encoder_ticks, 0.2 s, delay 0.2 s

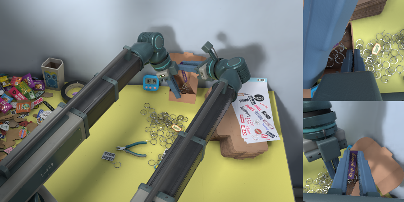R joints -19 166 194 61 -77 97, 759 284 962, -6 88 -48, 100 6 0, 15. L joints 16 128 110 23 -81 -69, 726 266 860, 25 -33 -91, -79 -62 1, 2. Torso joints 588. Camera -84 -467 1996, 46 50 -73, 74 -67 1
1835,166,194,2737,1175,3153,15,2228,128,110,2310,1125,1259,2,588

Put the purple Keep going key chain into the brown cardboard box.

1812,174,201,2590,1169,3202,12,2228,128,110,2310,1126,1259,4,588
